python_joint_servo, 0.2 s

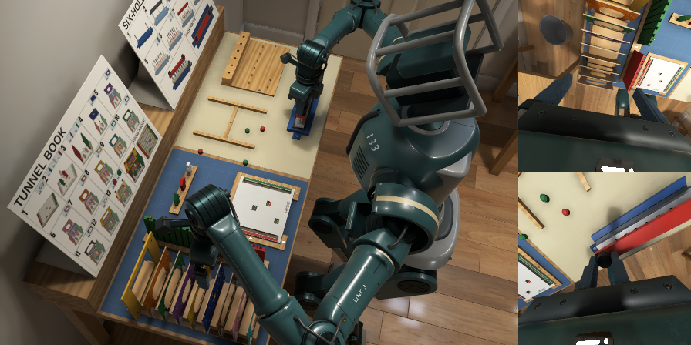R joints 63 61 -63 138 -96 101 -88, 307 -214 902, 0 1 -100, -32 -95 -1, 24. L joints 111 72 -82 105 -75 115 -143, 384 372 1084, -1 0 -100, 0 -100 0, 110. Torso joints 345. Base. Camera 223 770 2067, 11 -53 -84, -97 -26 4
right.servo_j([1.097, 1.066, -1.095, 2.405, -1.681, 1.762, -1.538])
right.gripper.move(0.024)
left.servo_j([1.929, 1.254, -1.435, 1.828, -1.317, 2.008, -2.504])
left.gripper.move(0.110)
torso.move(0.345)
base.move(0.000, 0.000, 0.000)

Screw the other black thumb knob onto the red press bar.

right.servo_j([1.093, 1.065, -1.099, 2.395, -1.681, 1.760, -1.040])
right.gripper.move(0.000)
left.servo_j([1.926, 1.254, -1.437, 1.828, -1.318, 2.005, -2.504])
torso.move(0.346)
